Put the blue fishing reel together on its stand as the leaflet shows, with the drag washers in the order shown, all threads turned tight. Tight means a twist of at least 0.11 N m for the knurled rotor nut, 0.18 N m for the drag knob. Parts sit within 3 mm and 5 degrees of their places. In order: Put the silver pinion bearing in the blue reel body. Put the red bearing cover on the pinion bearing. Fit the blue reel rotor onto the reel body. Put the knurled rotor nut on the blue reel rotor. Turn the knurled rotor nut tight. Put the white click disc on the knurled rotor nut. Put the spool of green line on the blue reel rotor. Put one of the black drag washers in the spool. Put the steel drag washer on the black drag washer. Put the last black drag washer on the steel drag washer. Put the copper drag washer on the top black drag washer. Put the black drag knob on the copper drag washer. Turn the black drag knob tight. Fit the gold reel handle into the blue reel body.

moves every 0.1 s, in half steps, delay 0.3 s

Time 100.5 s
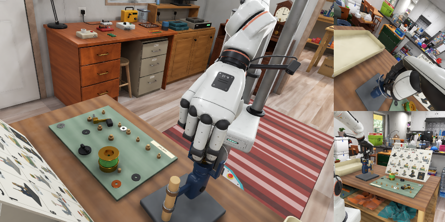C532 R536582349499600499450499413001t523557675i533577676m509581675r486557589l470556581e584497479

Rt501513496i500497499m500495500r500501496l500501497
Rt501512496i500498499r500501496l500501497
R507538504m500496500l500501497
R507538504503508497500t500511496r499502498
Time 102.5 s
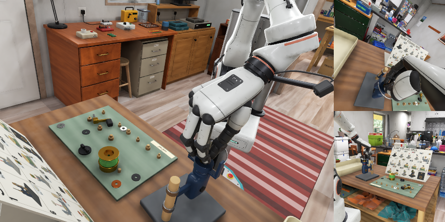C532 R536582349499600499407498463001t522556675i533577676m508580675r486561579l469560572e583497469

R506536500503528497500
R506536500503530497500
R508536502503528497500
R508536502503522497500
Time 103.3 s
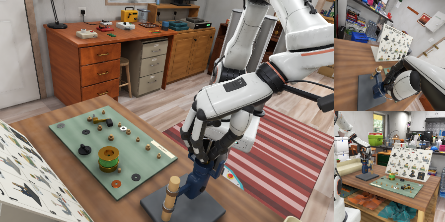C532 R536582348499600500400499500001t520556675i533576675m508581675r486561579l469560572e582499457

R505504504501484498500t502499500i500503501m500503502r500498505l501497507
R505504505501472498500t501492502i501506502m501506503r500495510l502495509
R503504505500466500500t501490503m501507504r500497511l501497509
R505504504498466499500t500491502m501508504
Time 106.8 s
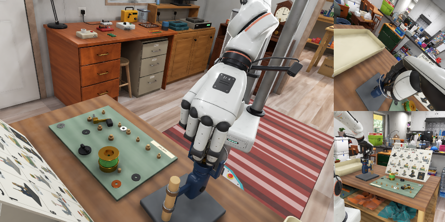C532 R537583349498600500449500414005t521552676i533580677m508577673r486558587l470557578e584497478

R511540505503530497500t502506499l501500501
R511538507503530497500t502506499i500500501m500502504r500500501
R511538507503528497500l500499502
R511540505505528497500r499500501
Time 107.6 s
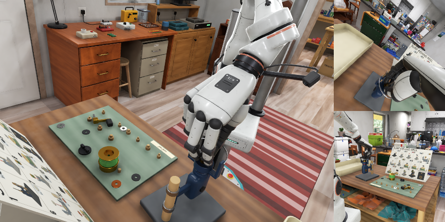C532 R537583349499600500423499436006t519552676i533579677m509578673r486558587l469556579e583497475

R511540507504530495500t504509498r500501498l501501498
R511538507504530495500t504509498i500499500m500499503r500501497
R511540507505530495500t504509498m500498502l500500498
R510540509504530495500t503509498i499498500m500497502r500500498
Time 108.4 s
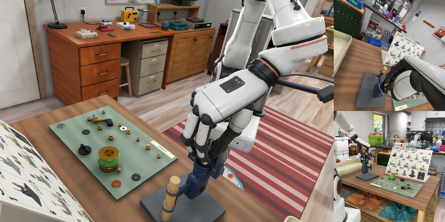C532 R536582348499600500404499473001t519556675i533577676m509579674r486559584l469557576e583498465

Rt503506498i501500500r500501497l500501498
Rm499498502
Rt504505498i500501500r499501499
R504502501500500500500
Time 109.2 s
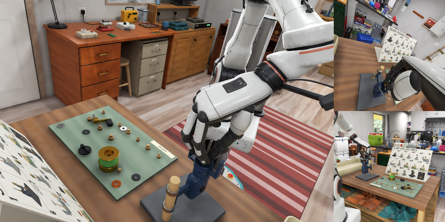C532 R536582348499600501401499490000t520557675i533577676m508579675r485561580l469559573e582499459

Rt500503499
Rt500500499
Rt500499500i500501500m500501500
Rt500499500m500502500
R505500505
R508486508500496500500
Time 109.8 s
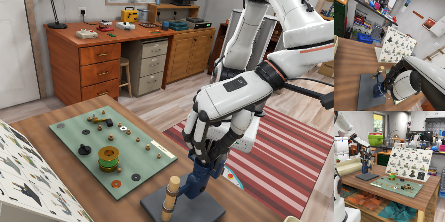C532 R536582348499600500401499490000t522557675i533577676m509578676r485561580l469559573e582499460

R508480508500486500500
R507488506500476500500t500499500i500501500r500499502l500499502
R503500503500468500500t500497501i500503501m500502501r500498506l500500504
R503502503498466499500
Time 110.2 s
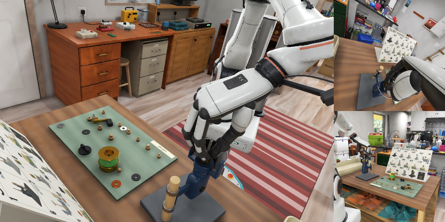C532 R537580349499600500401499487002t522556675i533578676m509580676r485561580l469559573e583499461

R503500503498464499500r500499503l501500502
R504500501498464499500t500497501i501502501m500501501r500498504l500500502
R502500501498466501500t500497501m500502501r501498504l501497505
R501500502498466501500t500497501r501498504
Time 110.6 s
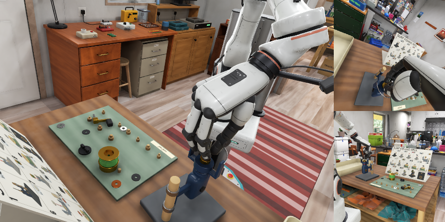C532 R537579349500600500407500464006t522553676i533581677m509581676r485559585l468559576e583498468

R503502503498464499500i500501500r500500503l501499503
R503502503499464498500i500501500r500500503l501500502
R503502503498466499500t500499500l501500502
R503500503498466499500r500501502
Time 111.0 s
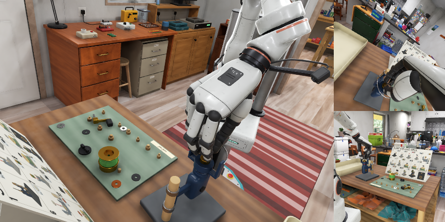C532 R537579350500600500420500441011t521550677i534582678m509583677r486556590l469556581e584497475

R503500503498466499500l500499502
R501502502498470499500r500501501
R502506501498478499500
R504512501498488499500
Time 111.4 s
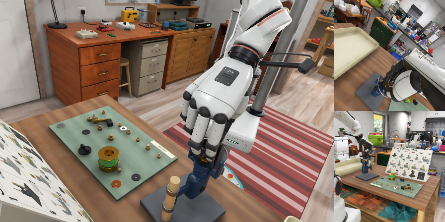C532 R537579350500600501438501421013t521549677i534583678m509583677r486557593l470556583e584497479

R504514501
hold
R504504501
hold
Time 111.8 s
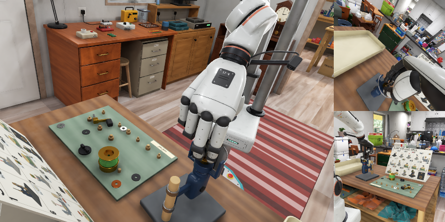C532 R537581350501600500450501413013t521549677i534583678m509583677r486557594l470555585e585497479

hold
Rm500501501
R506504502t500501500
R504510501t500505499i500498500m500499500r500500499l501500499
R504516501t501512496i499495498m500496498r499500496l501501497
R505520504t502518494i498491497m500493497l501501496
R507524504r500500496l501501496
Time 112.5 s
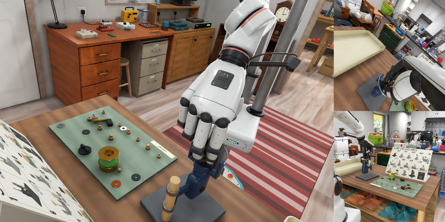C532 R537581350501600500450500414012t521550677i534583678m509583677r486557594l470555585e585497479

R507526504t501513496i499495499m499494499r500500496l501501496
R505526504i499494498m500498501r500501496
R503530503i499495498m500499500r500501496l500501497
R503534503t501509497r500501496l500501497
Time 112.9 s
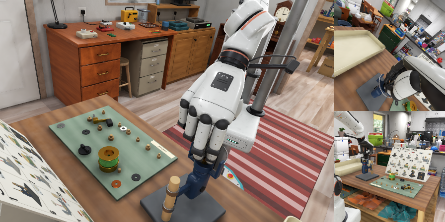C532 R537582350500600499450499413000t522559674i532579676m509577674r486557589l470556580e585497479

Rt501507498i500496499m500501501r500501496l500501497
R503536503t501506498i500497499r500501496l500501497
Rt501505499l500501497
Rm500502502r499502498
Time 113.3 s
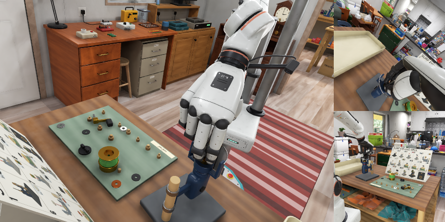C532 R537582350500600498450499414000t522559674i533579676m508575674r486558584l470558576e585497479

Ri500498500
R505534504504506499500t501505499r499502499
R505536504504516499500
R505536504504524499500t501504499m500503502
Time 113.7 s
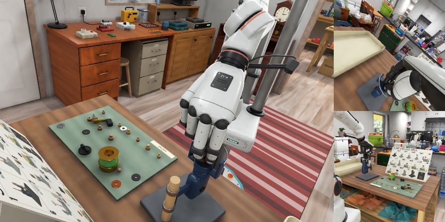C532 R537582350500600498450499414000t522559674i533578676m508575674r486560580l469559573e585497479

R505536504504528499500t501503500i499500500
R505536504504528499500t501502500
R505536504504528499500i500501500
R505536505502530499500m500502502
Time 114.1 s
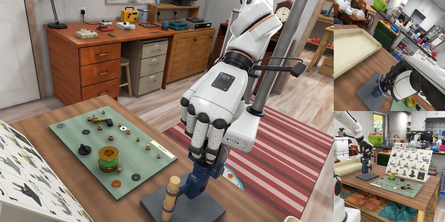C532 R537582349500600499439499421000t520558674i533577677m508576674r485561580l469559572e584497478

R507538506502530499500t503502500
R507538506504530499500
R507536506505528497500t504503499i500499500m500500502
R507536506505526497500t504504499
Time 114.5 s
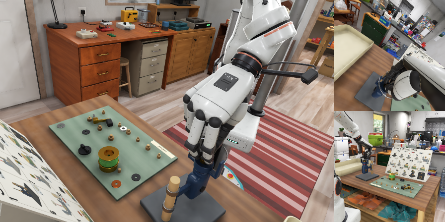C532 R537582349500600498424499435000t518558674i533578676m508578674r485561580l469559572e584497476

R507538506503518497500
R507538506503514497500t504505499
R507538506503512497500
R507536506505510497500
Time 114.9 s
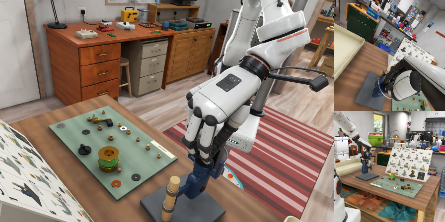C532 R536582349499600498413499450000t518558674i533577676m508578674r485561580l469559572e583497473

R509538507505510497500
R509538507503512497500
R508538508501512496500
R508536508503512497500
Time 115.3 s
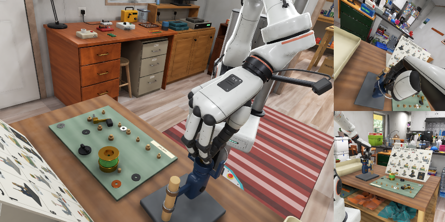C532 R536582349499600499410499456000t518557674i533576676m509578674r485561580l469559572e583497471

R509536507503512497500
R507538506503512497500
R509538507503510497500
R509538507503514497500
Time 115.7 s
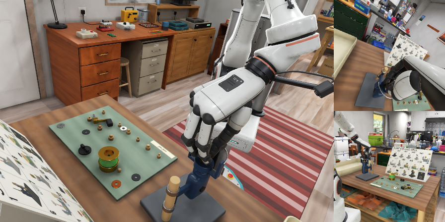C532 R536582349499600499407498463000t518558674i533576676m509579674r485561580l469559572e583497469

R502502501500498500500
hold
hold
Ri500499500m500499500
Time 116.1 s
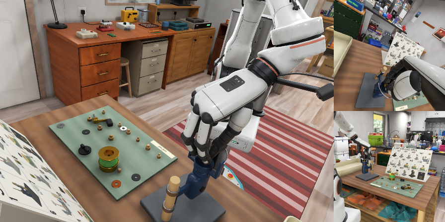C532 R536582349499600499405498470000t518558674i533576676m509579675r485561580l469559572e583498467

hold
R503502503t502495502i501504502m501503503r500497510l501497509
Rt503494502m501504503
R502502501
Rt501498501i500501500m500505503r500500503l500500502
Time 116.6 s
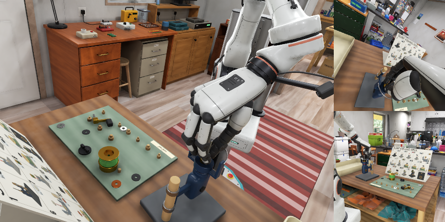C532 R536582349499600499406498466000t519557675i533576676m508578676r485561580l469559572e583498468

R503502503t500501500r500500503l500500503
R503502503m500506503r500500503
Rr500500503l501500502
Rr500499502l501499501
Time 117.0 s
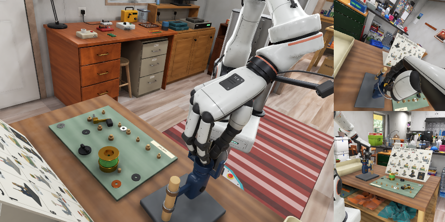C532 R536581348499600499406498466007t522551677i534580678m509578677r486558590l469556581e583498468

hold
R504506501t499496500i500505500m500510501
R504508499m500511501
R504508499m500511502
Rm500503501
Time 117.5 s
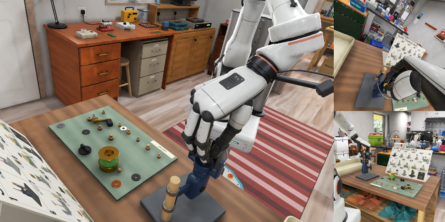C532 R536581349499600498406498466007t522552677i534581678m509580678r486557594l470555585e583498469

Rm500496499
Rm500494499
R504496501m500496499
R504488501
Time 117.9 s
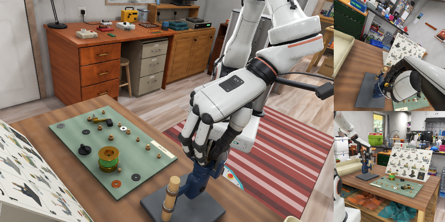C532 R536582348499600499406498466018t521548677i534585678m509590679r486557594l470555585e583498468

R503474503
R504460501
R504444501
R504432501
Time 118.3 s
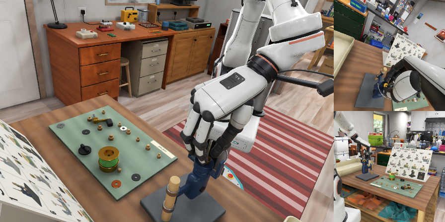C532 R536580348499600499406498466016t521548677i534585678m509585678r486557594l470555585e583498468

R504430501
R504438501
R506460502
R506484502
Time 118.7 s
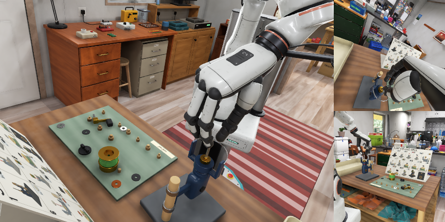C532 R536567348499600498406498466016t521548677i534585678m509585678r486557594l470555585e583497470

hold
hold
hold
hold
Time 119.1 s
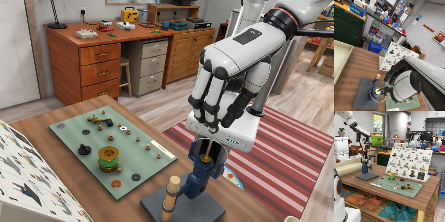C532 R536559348499600498406498466016t521548677i534585678m509585678r486557594l470555585e583497470

Rt500497500i500504501m500499499
Rt500483503i499521504m499487488
Rt500461503i497539503m498474462
Rt501451500i493550498m500481444
Rt501456496i490540495m501492451
Rt501473495i492523495m502502468
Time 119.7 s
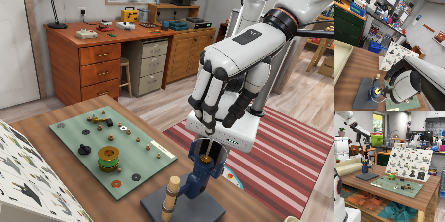C532 R536560348499600499406498466029t521537679i534600681m508576669r486557594l470555585e583497470

Rt500488497i495508498
hold
Rt500502501
R497506510t500511501i499495501
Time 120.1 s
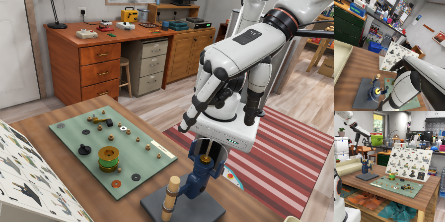C532 R536560349499600499406498466097t522487676i523648676m509562608r486557594l470555585e583497470

R488514522500498500500t500511501i499490501
R475524537498496499500t500512501i500488501
R464530548498494499500i500491499
R456538561496492499500i500491499
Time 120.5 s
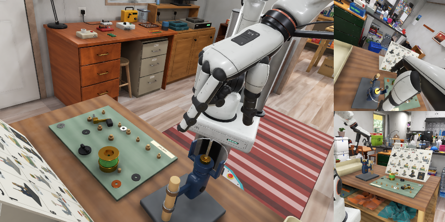C532 R535561350499600499406499466090t522490676i522642678m509562606r486557594l470555585e583497471

R450544569496490499500i500490500
R444546574498490499500t500502498i500488500
R442548575498492499500t500507499i500488500
R442548575498492501500t500509500i500489496
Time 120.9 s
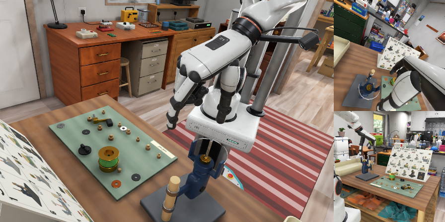C532 R527568361501600497408499461073t522501678i521628678m509562606r486557594l470555585e585497480

R444548576498492501500t499510500i500488487
R444548576498490501500t500511500i502488480
R442548575498490501500t500510500i502489484
R441548577498492501500t500509496i502490492
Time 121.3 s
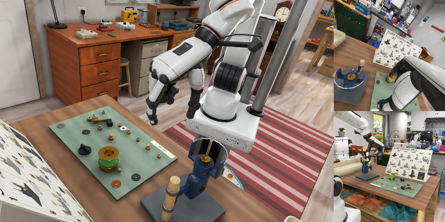C532 R514578376502600496411500454057t522508677i522612675m509562606r486557594l470555585e590498490

R441548577498492499500t500509489i501491498
R442548575498492499500t501511481
R442550575498492501500t501510482
R443548578498492501500t501510489
